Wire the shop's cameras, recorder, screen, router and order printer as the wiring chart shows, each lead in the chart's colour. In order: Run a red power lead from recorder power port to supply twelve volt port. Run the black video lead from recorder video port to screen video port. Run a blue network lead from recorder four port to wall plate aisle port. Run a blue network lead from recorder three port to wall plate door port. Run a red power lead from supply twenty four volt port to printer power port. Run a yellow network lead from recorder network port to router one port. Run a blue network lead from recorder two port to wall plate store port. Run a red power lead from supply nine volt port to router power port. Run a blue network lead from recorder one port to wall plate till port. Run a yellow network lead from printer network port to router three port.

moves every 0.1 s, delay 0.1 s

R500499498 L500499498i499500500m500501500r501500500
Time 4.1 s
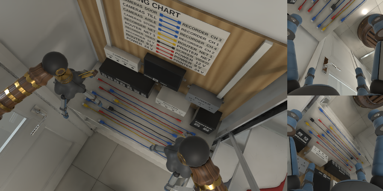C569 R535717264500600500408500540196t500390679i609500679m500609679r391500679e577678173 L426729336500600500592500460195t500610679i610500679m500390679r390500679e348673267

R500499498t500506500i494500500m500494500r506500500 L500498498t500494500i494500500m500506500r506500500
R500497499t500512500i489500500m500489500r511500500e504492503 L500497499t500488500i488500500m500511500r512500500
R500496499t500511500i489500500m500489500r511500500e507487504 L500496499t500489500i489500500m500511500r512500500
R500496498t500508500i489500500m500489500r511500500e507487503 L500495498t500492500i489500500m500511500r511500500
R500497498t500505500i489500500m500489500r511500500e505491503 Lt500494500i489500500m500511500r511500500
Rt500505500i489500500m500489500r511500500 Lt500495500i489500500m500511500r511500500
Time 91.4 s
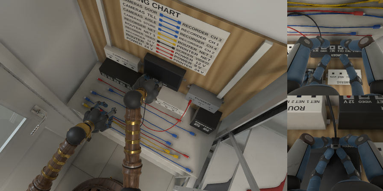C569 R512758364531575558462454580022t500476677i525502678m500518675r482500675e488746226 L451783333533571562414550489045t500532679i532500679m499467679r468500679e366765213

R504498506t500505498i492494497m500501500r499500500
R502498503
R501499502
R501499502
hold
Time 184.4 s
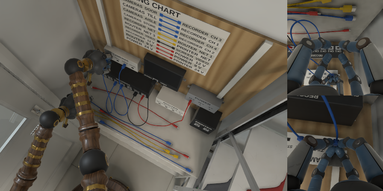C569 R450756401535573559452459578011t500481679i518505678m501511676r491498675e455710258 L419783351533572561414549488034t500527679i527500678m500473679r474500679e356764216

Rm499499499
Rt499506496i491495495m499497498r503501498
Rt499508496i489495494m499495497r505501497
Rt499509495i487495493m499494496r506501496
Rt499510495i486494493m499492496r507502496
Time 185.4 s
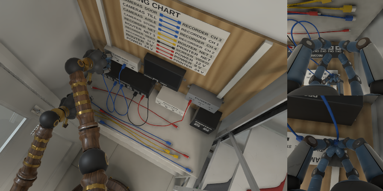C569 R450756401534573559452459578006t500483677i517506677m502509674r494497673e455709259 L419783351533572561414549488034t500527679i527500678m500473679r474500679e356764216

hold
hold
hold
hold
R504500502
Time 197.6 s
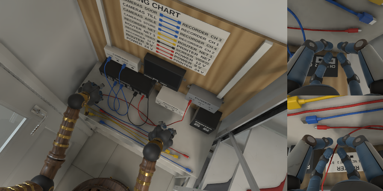C569 R532800311532580550478455586023t500479679i521499679m500521679r479500679e482765177 L430799374514580558423545455023t500521679i521500678m501479678r479499679e386764236

R496492497500518502500 L498492494499482498500i499500500
R496493497501518503500i499501500m500499500 L499492495498482498500m500501500
R497493498501518503500 L499493495498482498500t500499500m499501500r501501499
R497493498500518502500 L500494495499482498500
R497494498500518502500 L499494496499482499500r501500500e519496504
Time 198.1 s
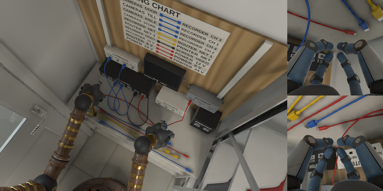C569 R531796310543581538511453587021t500480679i520500679m500520679r480500679e481764182 L429796371497582558445547431020t500520679i520500678m500480678r480500679e389763237

R497495499501518502500 L499494497499482499500
R498496500501518501500 L501496497500482498500
R498497500501518501500 L500497498500482498500
R498498500502517502500 L500497498500482498500
R499498501502517502500 L501498499500482498500
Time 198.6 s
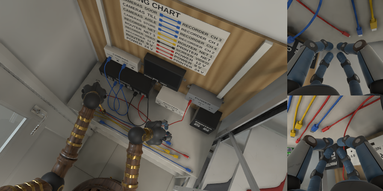C569 R530794309552582524542452577021t500480679i520500679m500520679r480500679e480762191 L428794370481582553474548416020t500520678i520500678m500480678r480500679e398761239

R499499501502518501500 L501500500500482498500
R499500502502518501500 L502500501500482497500
R500501502502518501500 L502501501501482498500
R500501502502518501500 L502501501501482498500
R500501503502517501500 L502501501501482498500
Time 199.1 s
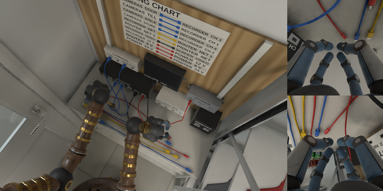C569 R530794310555583509566450556021t500480679i520500679m500520679r480500679e478759202 L428794370468583545507550414020t500520679i520500678m500480678r480500679e409757244

R499502503502517501500 L502501502501482498500
R500502502502518501500e494490523 L502501501501482498500
R500501502502518501500 L501501501501482498500
R499500502502517500500 L501501501502483498500e522485513
R500500502502515500500 L501501501502484499500
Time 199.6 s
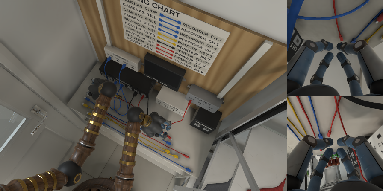C569 R530796311554584493582449528021t500480679i520500679m500520679r480500679e476754213 L429796371457584534538551423020t500520678i520500678m500480678r480500679e419751251

R500501502502514500500 L502500501501486499500
R501501501502512500500 L501500501501489499500
R500500500502508500500 L501500500501492499500
R499499500501504500500 L500499499501495499500
R499499499
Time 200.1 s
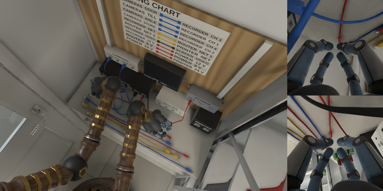C569 R530796313552584484585449508021t500480679i520500679m500520679r480500679e475750221 L430796372452584526555551434020t500520678i520500678m500480678r480500679e426745256

hold
hold
hold
hold
R504505496 L494508499500501500500
R507512492 L487518500
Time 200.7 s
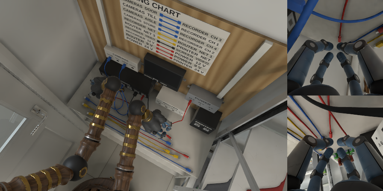C569 R530797313552584484585449508021t500480679i520500679m500520679r480500679e475750221 L429797372452584526556551435020t500520678i520500678m500480678r480500679e427745256

R510517489500501500500 L484524500500501500500
R510519490501501500500 L486525500500501500500
R508519492 L492522499500501500500
R504518494 L497516498
R502515497 L500508498
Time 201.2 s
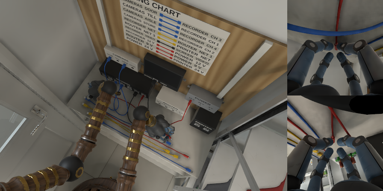C569 R535807308552584484586449506021t500480679i520500679m500520679r480500679e477752217 L423810373452584526554551434020t500520679i520500678m500480678r480500679e422748255

R501510499
R500504499
Lt500501501
hold
hold
Rt500504500i496500500m500495500r505500500 Lt500496500i496500500m500504500r505500500
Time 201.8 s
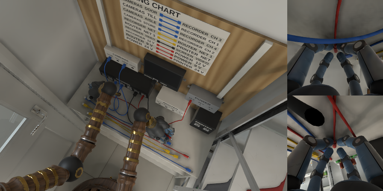C569 R535811308552584484586449506020t500481678i520500679m500520679r480500679e477752216 L423811372453584526554551434019t500519679i520500678m500480678r480500679e421748255

Lt500495500
Rt500504500i495500500m500495500r505500500 Lt500495500i496500500m500504500r505500500
Rt500504501i495500500m500495500r505500500 Lt500495500i495500500m500505500r506500500
Rt500504501i495500500m500495500r505500500 Lt500495500r505500500
Rt500505500i495500500m500494500r506500500 Lt500495500i495500500m500505500r506500500
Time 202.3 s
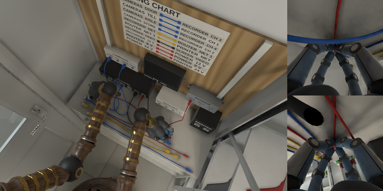C569 R535811308552584484586449506008t500486679i514500679m500514679r486500679e477753216 L423811372453584526554551434007t500512679i515500679m500485679r487500680e421748255

Rt500506500i494500500m500494500r506500500 Lt500495500i495500500m500505500r507500499
Rt500507499i494500499m500492500r507500499 Lt500495500i494500500m500506500
Rt500508499i491500501m500490500r510500500 Lt500495499i493500499m500507499r506501498
Rt500509499i491500500m500490498r511500499 Lt500494497i493500497m500507497r509501496
Ri490500497 Lt500489494i486500492m500515492r517501491
